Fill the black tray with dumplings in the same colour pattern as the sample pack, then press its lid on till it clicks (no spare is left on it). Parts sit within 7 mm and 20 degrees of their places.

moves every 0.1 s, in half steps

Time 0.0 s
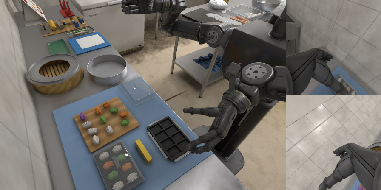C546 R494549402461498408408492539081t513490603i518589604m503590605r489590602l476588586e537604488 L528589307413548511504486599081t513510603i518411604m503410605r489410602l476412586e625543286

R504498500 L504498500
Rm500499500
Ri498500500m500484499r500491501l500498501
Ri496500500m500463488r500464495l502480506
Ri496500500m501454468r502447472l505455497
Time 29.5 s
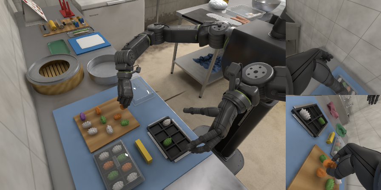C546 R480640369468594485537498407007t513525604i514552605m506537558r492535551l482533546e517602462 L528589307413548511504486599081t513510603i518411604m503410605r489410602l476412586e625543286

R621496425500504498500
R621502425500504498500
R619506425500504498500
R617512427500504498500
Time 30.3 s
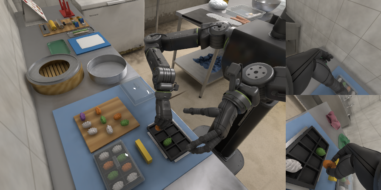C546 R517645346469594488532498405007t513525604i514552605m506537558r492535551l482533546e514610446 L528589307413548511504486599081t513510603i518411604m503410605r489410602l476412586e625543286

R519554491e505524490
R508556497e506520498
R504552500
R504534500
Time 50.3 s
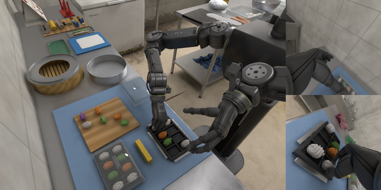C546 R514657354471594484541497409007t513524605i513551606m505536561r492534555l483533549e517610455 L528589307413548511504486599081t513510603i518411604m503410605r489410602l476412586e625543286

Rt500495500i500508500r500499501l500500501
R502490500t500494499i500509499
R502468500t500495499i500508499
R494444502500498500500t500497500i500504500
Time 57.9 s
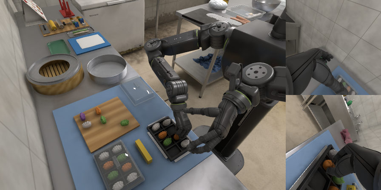C546 R537657343474595480555497417006t513526605i513551606m505536562r492534555l482533550e515614442 L528589307413548511504486599081t513510603i518411604m503410605r489410602l476412586e625543286

hold
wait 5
Rt500502499i500498499
R500498502t500498500i500503500
R500496502t500493500i500508500r500500501
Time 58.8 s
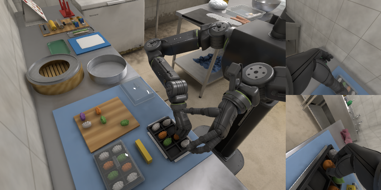C546 R537657343474595480555497417009t512524605i513554606m505536562r492534555l482533550e515614442 L528589307413548511504486599081t513510603i518411604m503410605r489410602l476412586e625543286

R500490500t500493499i500508499
R500464500t500494499i500507499
R492438503500502500500t500497500i500503500
R458432507500510500500t500499500
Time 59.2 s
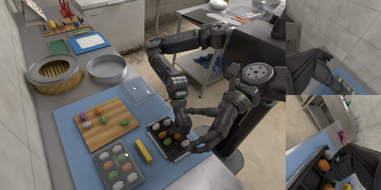C546 R536651344474594480555497416020t512517605i513561605m505536562r492534556l483533550e514612442 L528589307413548511504486599081t513510603i518411604m503410605r489410602l476412586e625543286

R423440512500518502500
R391460514500522502500
R375472518500526502500
R369482518498526502500
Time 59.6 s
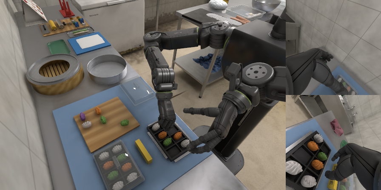C546 R517644346471594484543498410019t512517604i513561606m505536562r492534556l483533550e513606446 L528589307413548511504486599081t513510603i518411604m503410605r489410602l476412586e625543286

R369484518498528504500
R367490518498528504500
R367492518500528504500e496484498
R367496518500528504500
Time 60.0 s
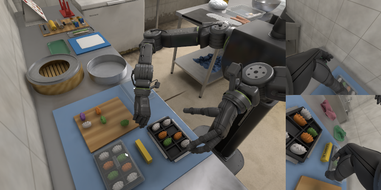C546 R493642349468594488527498404019t512517604i513561606m505536562r492534556l483533550e513604449 L528589307413548511504486599081t513510603i518411604m503410605r489410602l476412586e625543286

R367498518500528504500
R369502518498528504500
R367504518498526504500
R367506518498526504500
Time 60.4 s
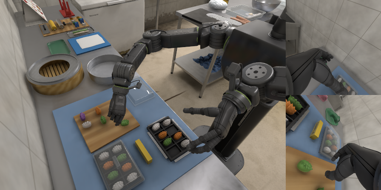C546 R468643352465594493511497401019t512517604i513561606m505536562r492534556l483533550e512603445 L528589307413548511504486599081t513510603i518411604m503410605r489410602l476412586e625543286

R367508518500528504500
R369508516500528504500
R373510516500528506500
R393510512500522506500
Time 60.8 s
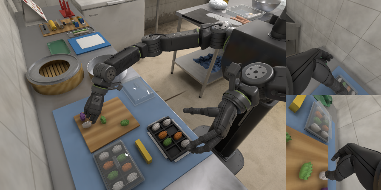C546 R445644355464593499495497400019t512517604i513561606m505536562r492534556l483533550e511603435 L528589307413548511504486599081t513510603i518411604m503410605r489410602l476412586e625543286

R417508510500518504500
R452504506
hold
R498498500500502504500
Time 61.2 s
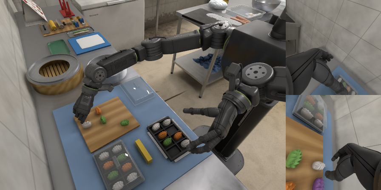C546 R436645356463593501489497401019t512517604i513561606m505536562r492534556l483533550e511603426 L528589307413548511504486599081t513510603i518411604m503410605r489410602l476412586e625543286

hold
hold
R504522500t500498500i499502500
R504544498t500497500
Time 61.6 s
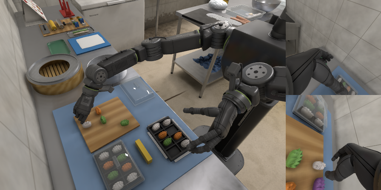C546 R436647356462592501489497401020t512516604i512562606m505536562r492534556l483533550e511603426 L528589307413548511504486599081t513510603i518411604m503410605r489410602l476412586e625543286

R504558498i500502500
R504552500
R504534502
hold
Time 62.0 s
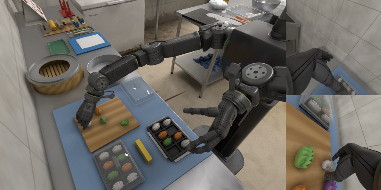C546 R436656356462592501489497401023t512515604i513563606m505536562r492534556l483533550e512608424 L528589307413548511504486599081t513510603i518411604m503410605r489410602l476412586e625543286

hold
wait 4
R506496500
hold
hold
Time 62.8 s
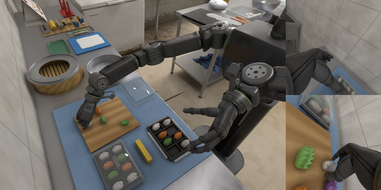C546 R436656356462592501489497401023t512515604i513564606m505536562r492534556l483533550e512608424 L528589307413548511504486599081t513510603i518411604m503410605r489410602l476412586e625543286

hold
Rt501503500i500496500
Rt501506500i500494500
Rt500505500i500494500
Rt500505500i500494500
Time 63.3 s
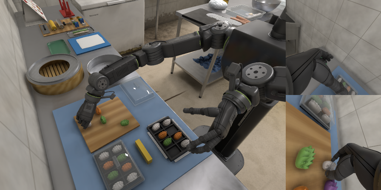C546 R436656356462592501489497401016t513519604i513558606m505536562r492534556l483533550e512608424 L528589307413548511504486599081t513510603i518411604m503410605r489410602l476412586e625543286

Rt500504500i500495500
Rt500504500
Rt500501500i500496499
Rt500505499i501493498m500500499r500500498l500500499
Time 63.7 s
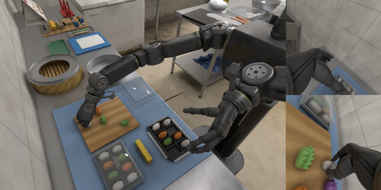C546 R436656356462592501489497401011t513522605i513555606m505536562r492534556l483533550e512608424 L528589307413548511504486599081t513510603i518411604m503410605r489410602l476412586e625543286

R504494502i501493498m500500498l500500498
R504470502m500500497r500500497e494480502
R506442500l500500498
R516430497m500500498r500500498l500501499
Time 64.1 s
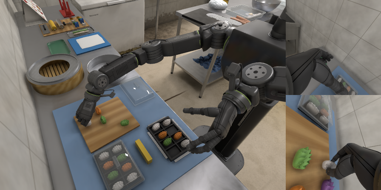C546 R436651356462592501489497401007t513524604i513551605m505536559r492534553l482533548e511605425 L528589307413548511504486599081t513510603i518411604m503410605r489410602l476412586e625543286

R524436496l500501499
R522458496r500501499
hold
hold
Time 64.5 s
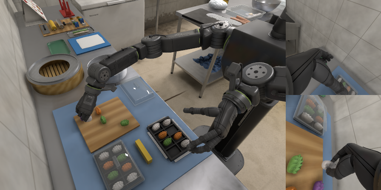C546 R439643355461592501489497401007t513524604i513551605m505536558r492535551l482534547e510602429 L528589307413548511504486599081t513510603i518411604m503410605r489410602l476412586e625543286

hold
Rm500500499
R508496499500498500500
R533494491500496500500
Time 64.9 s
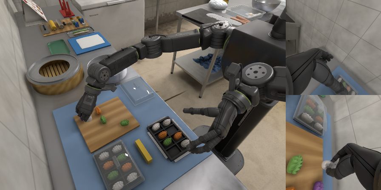C546 R439643355462592501489497401007t513524604i513551605m506537557r492535551l482534547e510602429 L528589307413548511504486599081t513510603i518411604m503410605r489410602l476412586e625543286

R565490481500492498500
R598488470500490498500
R618486465500488498500
R629488462500486498500
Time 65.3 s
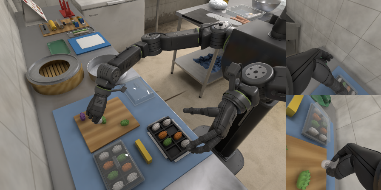C546 R453642351462593499494497400007t513524604i513551605m506536557r492535551l482534547e511602436 L528589307413548511505486599081t513510603i518411604m503410605r489410602l476412586e625543286

R633490460500486498500
R633492460502484496500e501498512
R633492460502486496500e500498504
R633494460500486496500e499502492
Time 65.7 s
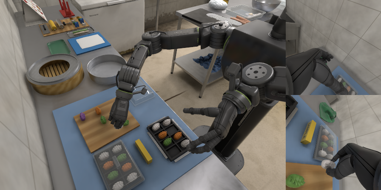C546 R476640344463593497503497400007t513524604i513551605m506536557r492535551l482534547e511602440 L528589307413548511504486599081t513510603i518411604m503410605r489410602l476412586e625543286

R633496460500486496500e499504484
R633500458500484496500
R633504460500484498500
R633508460500484498500
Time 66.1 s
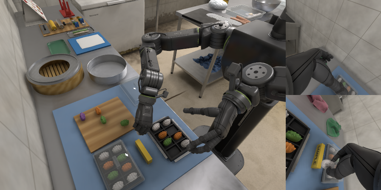C546 R500640337465593493511497401007t513524604i513551605m506536557r492535551l482534547e511603437 L528589307413548511504486599081t513510603i518411604m503410605r489410602l476412586e625543286

R631512460500486498500
R627514460500486496500
R618516465500486496500
R594524473500488498500
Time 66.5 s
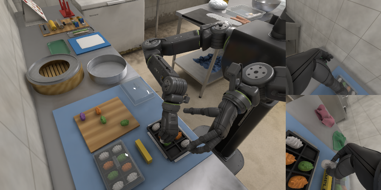C546 R522643330467594490520497402007t513524604i513551605m506536557r492535551l482534547e512607428 L528589307413548511504486599081t513510603i518411604m503410605r489410602l476412586e625543286

R567534481
R537546489
R520554496500498498500
R508554499
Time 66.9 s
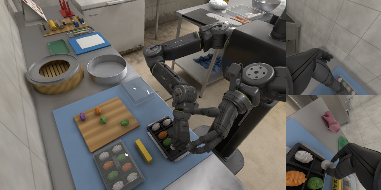C546 R531650327468594490523497403007t513524604i513551605m506536557r492535551l482534547e513613424 L528589307413548511504486599081t513510603i518411604m503410605r489410602l476412586e625543286

R504550502e506516502
R502534502e504510502
hold
hold
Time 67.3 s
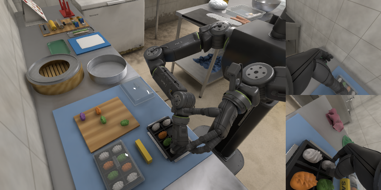C546 R531657327468594489523497403007t513524604i513551605m506536557r492535551l482534547e514615424 L528589307413548511504486599081t513510603i518411604m503410605r489410602l476412586e625543286

hold
hold
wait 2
R498498502
hold
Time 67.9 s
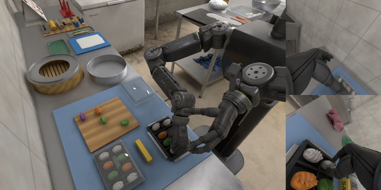C546 R531657327468594489523497403007t513524604i513551605m506536557r492535551l482534547e514615424 L528589307413548511504486599081t513510603i518411604m503410605r489410602l476412586e625543286

hold
hold
hold
Rt500501500i500501500m500500501
R502500502t500496500i500506500m500499503r500499502l500500501
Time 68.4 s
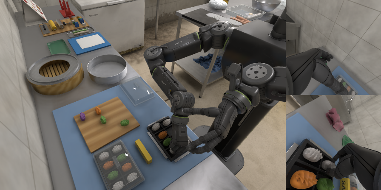C546 R531657327468594489523497403008t513524604i513551605m506536557r492535551l482534547e514615425 L528589307413548511504486599081t513510603i518411604m503410605r489410602l476412586e625543286

Rt499493500i499510500m500499503r500498503
Ri499508500m500499503l500500501
Rt500496500m500500502r500500502l500500501
R502494500m500501502l500500501
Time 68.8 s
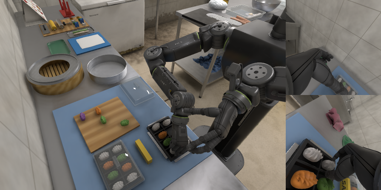C546 R531657327468594489523497403018t512517604i512561605m506535561r492533554l482534548e514615425 L528589307413548511504486599081t513510603i518411604m503410605r489410602l476412586e625543286

R500470502l500499502
R494442506
R470430522500498502500
R441434539500496502500
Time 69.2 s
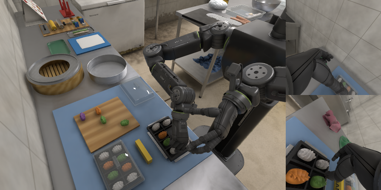C546 R529650328468594489524497403020t513517604i512562605m506536562r492534555l482533550e513611426 L528589307413548511504486599081t513510603i518411604m503410605r489410602l476412586e625543286

R414448557500494500500
R401462564500494500500t500501500
R395478568500494500500
R393488568500494502500
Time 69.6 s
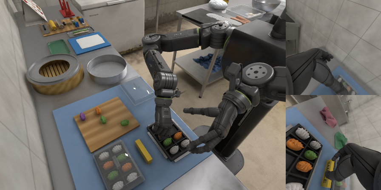C546 R512642338468594488527497404020t513517604i512562605m506536562r492534555l482533550e511604439 L528589307413548511505486599081t513510603i518411604m503410605r489410602l476412586e625543286

R395498568500492502500
R395504568500492500500
R395510568500494500500
R397512566500494502500
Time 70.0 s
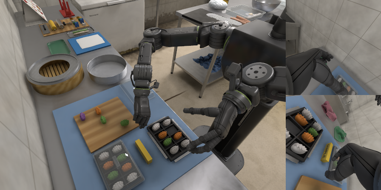C546 R493643350469594487532497405019t513517604i512562605m506536562r492534555l482533550e513602450 L528589307413548511505486599081t513510603i518411604m503410605r489410602l476412586e625543286

R412512557500494502500e506496522
R433510543
R462506525
R485502511
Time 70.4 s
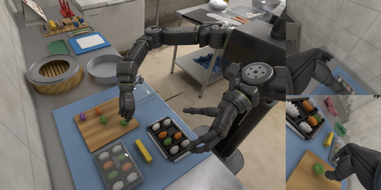C546 R480645358469594485534497406019t513517604i512562605m506536562r492534555l482533550e514602453 L528589307413548511504486599081t513510603i518411604m503410605r489410602l476412586e625543286

hold
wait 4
R504498500
hold
R504498500
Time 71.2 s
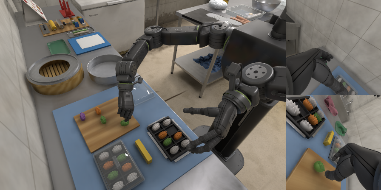C546 R479645359468594486534497406019t513517604i512562605m506536562r492534555l482533550e514602453 L528589307413548511504486599081t513510603i518411604m503410605r489410602l476412586e625543286

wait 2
R502522500t500499500i500501500
R502542500
R502556502
R502550502t500499500
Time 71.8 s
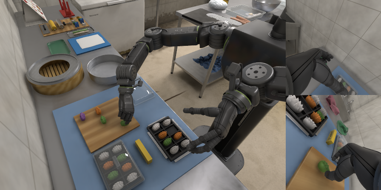C546 R479651359468594486534497406020t513517604i512563605m506536562r492534555l482533550e514604453 L528589307413548511504486599081t513510603i518411604m503410605r489410602l476412586e625543286

R504534500
hold
hold
hold
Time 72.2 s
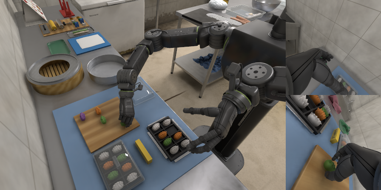C546 R479656359468594486534497406021t513516604i512563605m506536562r492534555l482533550e515606453 L528589307413548511504486599081t513510603i518411604m503410605r489410602l476412586e625543286

hold
Rt500505500i500495500
Ri500490500
Ri500496500
Rt500504500i500495500
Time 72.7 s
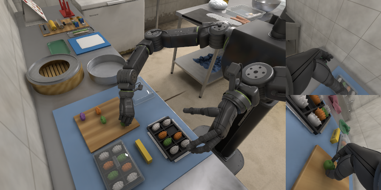C546 R479656359468594486534497406013t513521604i512556605m506536562r492534555l482533550e515606453 L528589307413548511504486599081t513510603i518411604m503410605r489410602l476412586e625543286

hold
Rt500504500
Ri500497499
Rt500504499i501495499m500500498r499501498l500500499
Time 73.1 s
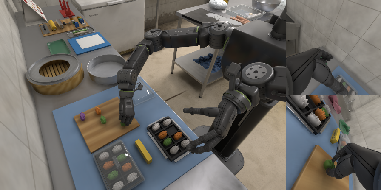C546 R479656359468594486534497406009t513524605i513553605m506536562r492534555l482533550e515606453 L528589307413548511504486599081t513510603i518411604m503410605r489410602l476412586e625543286

R502484502t500504499m500500497r500500498l501500498
R504456502r500500497
R510434499i500497499m500500498l501501498
R520432496i500497499m500500498r500501498
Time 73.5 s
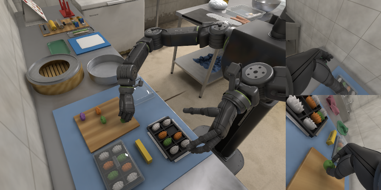C546 R480648359468594486534497406007t513525604i513551605m506536559r492534552l483533547e514604453 L528589307413548511504486599081t513510603i518411604m503410605r489410602l476412586e625543286

R522446496l500501499
R516470499
hold
R504496500500498500500
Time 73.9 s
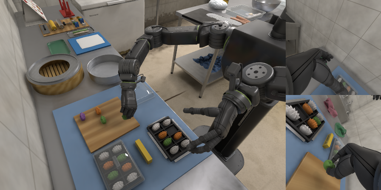C546 R482643358468594486534497406006t513525604i513551605m506536558r492535551l482534547e514602454 L528589307413548511504486599081t513510603i518411604m503410605r489410602l476412586e625543286

hold
hold
hold
R536492497500496500500e500494504
R570486493500490500500e501488508
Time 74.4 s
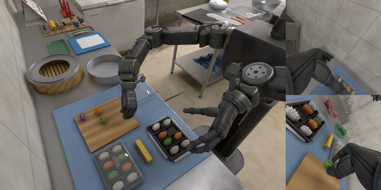C546 R483643358469594485535497406006t513525604i513551605m506536558r492535551l482534547e514602454 L528589307413548511504486599081t513510603i518411604m503410605r489410602l476412586e625543286

R605482486500486498500
R625484484502482498500
R637490484502482498500
R639496483502480498500
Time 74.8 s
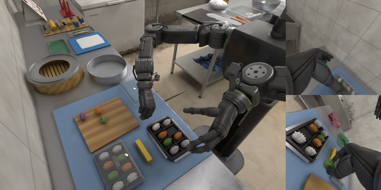C546 R503640356470594483544498410006t513525604i513551605m506536558r492535551l482534547e515600456 L528589307413548511504486599081t513510603i518411604m503410605r489410602l476412586e625543286

R637508482502480496500
R631520482502480496500
R605532486500484496500
R578542492500488498500
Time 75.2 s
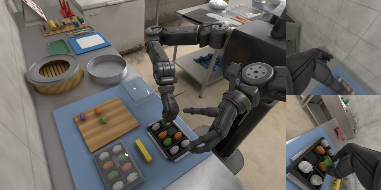C546 R526643353474594481554498416006t513525604i513551605m506536558r492535551l482534547e514603453 L528589307413548511504486599081t513510603i518411604m503410605r489410602l476412586e625543286

R546552497
R524556498
R510556499e504520496
R504552500
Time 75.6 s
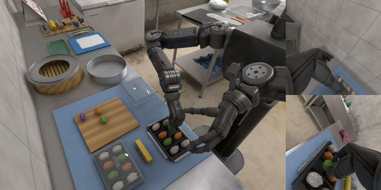C546 R532653352475595480556497417006t513525604i513551605m506536558r492535551l482534547e515608452 L528589307413548511504486599081t513510603i518411604m503410605r489410602l476412586e625543286

R502534500
R502516502
hold
hold
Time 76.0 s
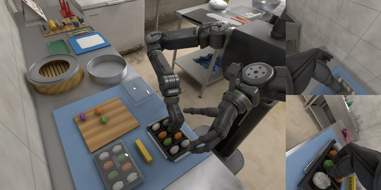C546 R532657352475595480556497417006t513525604i513551605m506536558r492535551l482534547e515609452 L528589307413548511504486599081t513510603i518411604m503410605r489410602l476412586e625543286

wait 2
R502496500t500501500i500501500m500500501r500500501
R502494500t500496500i500506500m500500502r500499502l500499502
R502490500t500493500i500509500m500499503r500499504
R500466502t500493500i500508500r500499503l500499502
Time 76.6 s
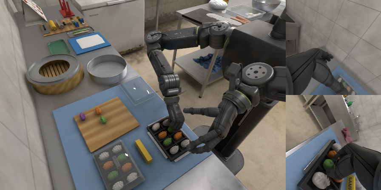C546 R532657352475595480556497417013t513521604i513557605m506536560r492534553l482533548e515609452 L528589307413548511504486599081t513510603i518411604m503410605r489410602l476412586e625543286

R497440510t500496500m499500502
R479430538i500501500l500500501
R459438569m500501501l500500501
R443456595500502502500
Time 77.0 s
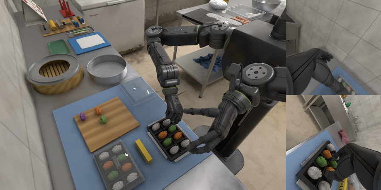C546 R528646358475595480556497417019t512518604i513561605m505536562r492533555l482533549e516603458 L528589307413548511505486599081t513510603i518411604m503410605r489410602l476412586e625543286

R436470607
R432482611502502502500
R430488612502502500500
R430492612502502500500
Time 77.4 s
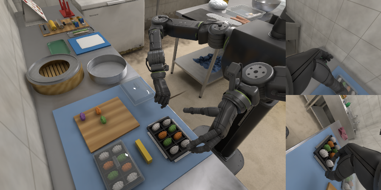C546 R516642377474594480555498417019t512517604i513561605m505536562r492533555l482533550e525596476 L528589307413548511505486599081t513510603i518411604m503410605r489410602l476412586e625543286

R430494614502502500500
R430498614502502502500
R430500614502504502500
R430502612
